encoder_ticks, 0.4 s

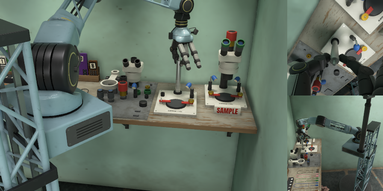R joints -43 67 -57 69 -124 -71 -87, 869 231 189, 0 1 -100, -28 -96 -1, 19, tips 0 -24 175, 30 121 160, 0 18 178, -30 122 159. Torso joints 604. Base. Camera -305 -753 717, 62 66 -43, 73 -69 -1
1558,2814,1395,2828,632,1238,1061,19,0,-24,175,30,121,160,0,18,178,-30,122,159,604,0,0,2048

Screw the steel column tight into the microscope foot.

1534,2847,1324,2830,696,1202,1511,3,0,3,164,30,109,169,0,-22,155,-30,108,168,603,0,0,2048
